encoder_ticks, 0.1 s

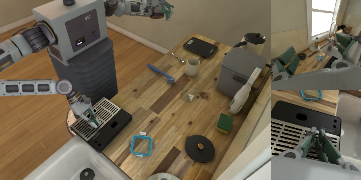R joints 126 89 -144 142 -140 55 67, 483 -299 60, 64 6 -76, 3 -100 -5, 10. L joints 55 59 -19 132 -101 52 38, 517 121 477, 67 -73 -14, -66 -67 33, 112. Torso joints 366. Camera 979 -555 876, -44 50 -74, 76 65 -1
3482,3064,415,3660,459,2678,2814,10,2671,2714,1830,3548,898,2641,2485,112,366

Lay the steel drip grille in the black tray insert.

3473,3061,410,3665,429,2676,2830,0,2671,2715,1830,3548,898,2641,2484,112,366
